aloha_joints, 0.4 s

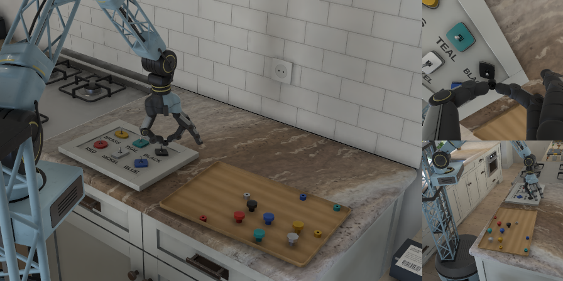R joints -6 50 -18 98 19 34 38, 754 -96 983, 2 -6 -100, 51 -86 6, 11, tips 0 -19 158, 30 105 171, 0 15 160, -30 105 171. Torso joints 680. Camera -863 -718 1913, 85 25 -47, 29 -96 2
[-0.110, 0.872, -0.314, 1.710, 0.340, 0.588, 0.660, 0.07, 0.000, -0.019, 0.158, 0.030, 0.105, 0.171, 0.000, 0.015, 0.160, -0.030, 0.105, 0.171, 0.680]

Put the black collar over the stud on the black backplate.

[-0.126, 0.875, -0.308, 1.705, 0.349, 0.586, 0.678, 0.00, 0.000, -0.017, 0.157, 0.030, 0.105, 0.171, 0.000, 0.012, 0.159, -0.030, 0.105, 0.171, 0.680]
